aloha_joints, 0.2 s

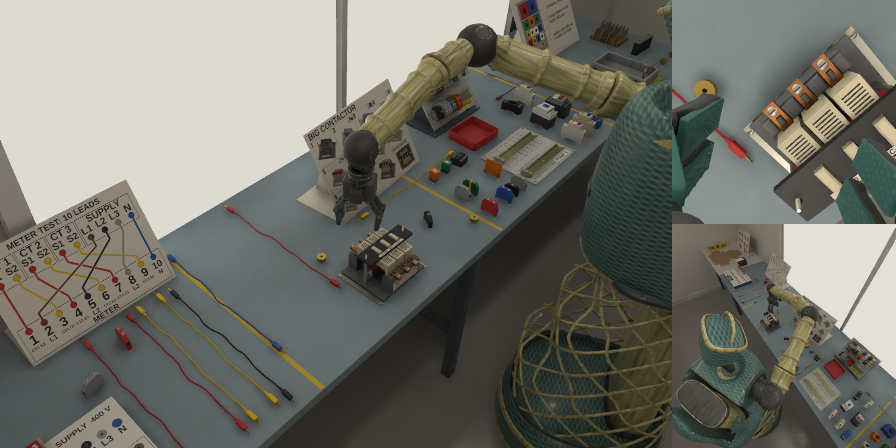R joints 107 -1 71 75 -68 -77 -25, 761 249 172, 0 0 -100, -100 -8 0, 90. Torso joints 631. Base. Camera 400 1469 1298, 25 -70 -67, -94 -33 0
[1.872, -0.012, 1.233, 1.308, -1.178, -1.341, -0.430, 0.80, 0.631, 0.000, 0.000, 0.000]

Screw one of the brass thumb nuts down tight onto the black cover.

[1.832, -0.037, 1.255, 1.199, -1.208, -1.374, -0.799, 0.80, 0.631, 0.000, 0.000, 0.000]
